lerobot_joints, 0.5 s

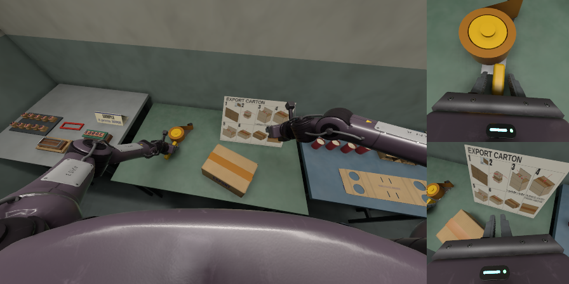R joints 88 72 -109 118 -35 -26 -72, 530 -249 322, 60 16 -79, 25 -97 0, 11. L joints 55 29 -123 43 2 3 -78, 609 275 20, 54 -20 -82, -36 -93 0, 46. Torso joints 908. Base. Camera 126 1 845, 54 1 -84, 2 -100 0
{"right_j1.pos": 87.9, "right_j2.pos": 72.4, "right_j3.pos": -108.7, "right_j4.pos": 117.9, "right_j5.pos": -35.0, "right_j6.pos": -25.9, "right_j7.pos": -72.4, "right_grip.pos": 10, "left_j1.pos": 55.4, "left_j2.pos": 28.8, "left_j3.pos": -123.0, "left_j4.pos": 42.9, "left_j5.pos": 1.6, "left_j6.pos": 2.9, "left_j7.pos": -78.3, "left_grip.pos": 42, "t1.pos": 908.4, "forward.pos": 0.0, "left.pos": 0.0, "turn_left.pos": 0.0}

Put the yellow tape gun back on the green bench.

{"right_j1.pos": 88.0, "right_j2.pos": 72.4, "right_j3.pos": -108.7, "right_j4.pos": 117.9, "right_j5.pos": -35.1, "right_j6.pos": -25.9, "right_j7.pos": -72.5, "right_grip.pos": 10, "left_j1.pos": 64.5, "left_j2.pos": 39.4, "left_j3.pos": -124.0, "left_j4.pos": 62.8, "left_j5.pos": -2.0, "left_j6.pos": -4.2, "left_j7.pos": -80.3, "left_grip.pos": 54, "t1.pos": 908.3, "forward.pos": 0.0, "left.pos": 0.1, "turn_left.pos": 0.0}
